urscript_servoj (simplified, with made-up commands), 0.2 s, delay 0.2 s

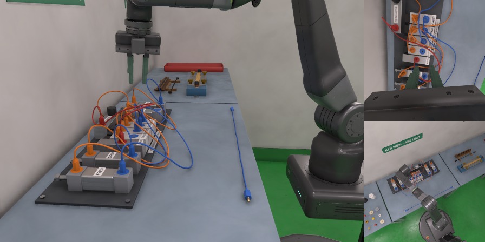R joints -17 36 52 -6 88 95, 648 85 1028, 9 -8 -99, -97 -21 -8, 24. Torso joints 320. Base. Camera 457 857 1194, 9 -93 -34, -100 -9 -1
servoj([-0.2931, 0.6200, 0.9109, -0.1063, 1.5421, 1.6532])
rq_move(199)
set_torso([0.320])
set_base([0.000, 0.000, 0.0000])

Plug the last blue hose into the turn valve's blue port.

servoj([-0.3366, 0.4164, 1.1825, 0.0975, 1.4482, 1.7358])
set_base([0.000, 0.000, -0.0001])
